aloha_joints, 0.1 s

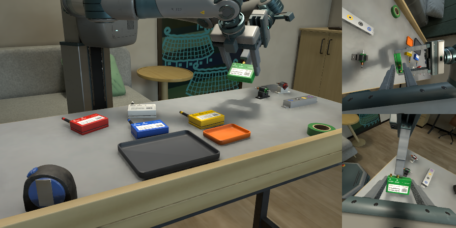R joints 88 41 -87 61 125 -75 111, 763 -254 911, 6 65 -76, 99 -11 -1, 79. L joints 80 -10 -50 30 94 -78 -155, 761 -220 935, -10 -76 -64, -6 -64 77, 28. Torso joints 606. Camera 992 -1202 1095, -43 84 -34, 89 46 0
[1.395, -0.180, -0.879, 0.517, 1.636, -1.355, -2.700, 0.22, 1.531, 0.724, -1.513, 1.059, 2.188, -1.303, 1.930, 0.62, 0.606]

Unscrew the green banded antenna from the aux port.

[1.390, -0.176, -0.878, 0.530, 1.635, -1.350, -2.699, 0.00, 1.531, 0.724, -1.513, 1.059, 2.189, -1.304, 1.930, 0.51, 0.606]
